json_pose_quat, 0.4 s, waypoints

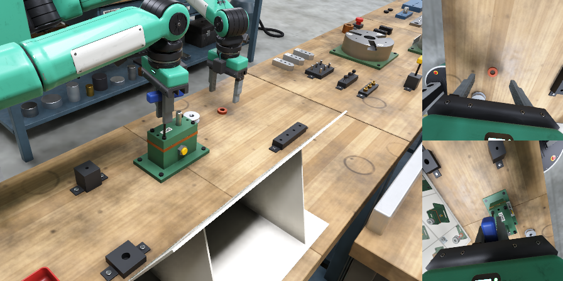R 608 96 158, 0 0 -100, -89 45 0, 17. L 604 419 67, 0 0 -100, 97 -23 0, 80. Camera 985 -468 580, -34 74 -58, 88 46 7
{"right": {"position": [0.608, 0.096, 0.158], "rotation": [0.001, 0.525, -0.851, 0.000], "gripper": 0.017}, "left": {"position": [0.604, 0.419, 0.067], "rotation": [0.002, 0.786, 0.619, 0.001], "gripper": 0.080}}

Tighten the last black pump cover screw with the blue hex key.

{"right": {"position": [0.609, 0.096, 0.157], "rotation": [-0.001, 0.123, -0.992, 0.003], "gripper": 0.000}}
